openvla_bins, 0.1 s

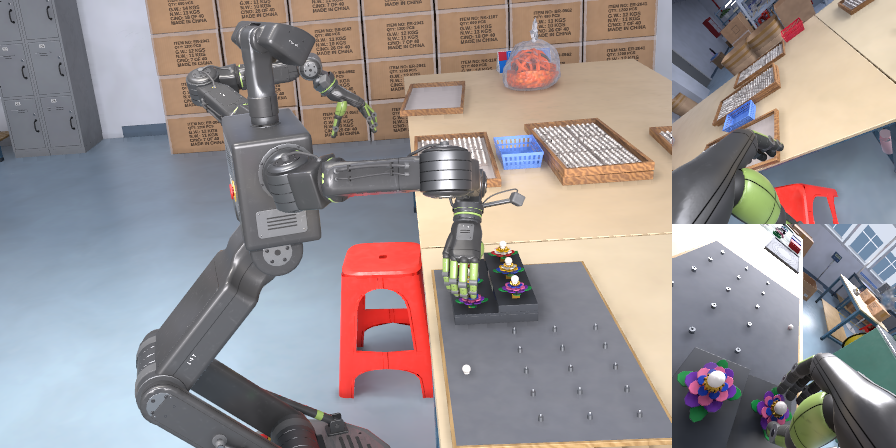R 286 134 1685, 9 93 35, -30 36 -88, 34, tips 14 23 125, 21 72 125, 4 71 125, -13 72 122, -27 74 110. L 51 -264 2285, 9 93 35, -97 16 -17, 96, tips 15 12 123, 21 -106 124, 4 -106 125, -13 -107 122, -28 -104 102. Base. Camera 815, -9 -93 -35

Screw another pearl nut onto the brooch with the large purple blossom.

128 128 128 130 147 135 89 128 128 128 128 128 128 128 128 128 128 128 128 128 128 128 128 128 128 128 128 128 255 128 128 128 128 128 128 128 128 128 128 128 128 128 128 128 128 128 128
